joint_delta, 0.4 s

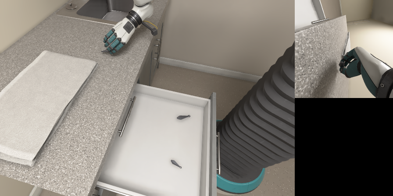R joints -13 75 50 158 -35 -137, 367 -747 325, 51 -50 -70, 81 56 19, 10, tips 13 34 124, 22 62 126, 4 58 124, -12 54 122, -28 56 109. Torso joints 429. Camera 710 -259 763, -46 -36 -81, -66 75 4

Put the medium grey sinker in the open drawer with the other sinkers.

R510521475505439504490t502514495i499490497m500499500r500501500
